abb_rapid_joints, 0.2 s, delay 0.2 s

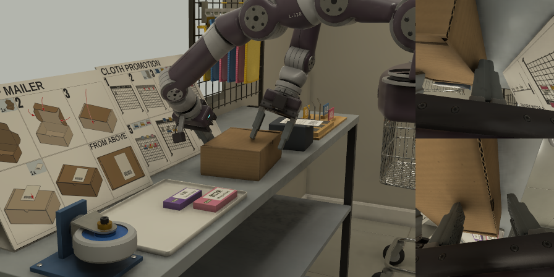R joints -14 33 38 99 -66 -21 -17, 433 -16 78, 22 40 -89, -95 -10 -29, 66. L joints -2 76 14 42 -130 -64 54, 583 20 72, -7 -69 -72, 99 -12 2, 0. Torso joints 760. Base. Camera -54 1307 415, 43 -87 -23, -90 -44 0
T_ROB_R: MoveAbsJ [-14.4,33.0,37.5,98.7,-66.4,-21.4,-16.7], vmax, fine, tool0;
T_ROB_R: g_MoveTo 66.1;
T_ROB_L: MoveAbsJ [-1.7,75.8,13.7,42.2,-129.8,-63.5,54.4], vmax, fine, tool0;
T_ROB_L: g_MoveTo 0.0;
Set_torso [759.5];
Set_base [0.0,0.0,0.0];

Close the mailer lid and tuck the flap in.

T_ROB_R: MoveAbsJ [-13.3,32.6,33.6,102.3,-71.7,-21.1,-12.2], vmax, fine, tool0;
T_ROB_R: g_MoveTo 66.0;
T_ROB_L: MoveAbsJ [-1.4,74.2,13.9,43.3,-130.0,-63.9,54.4], vmax, fine, tool0;
Set_base [0.1,0.0,0.0];
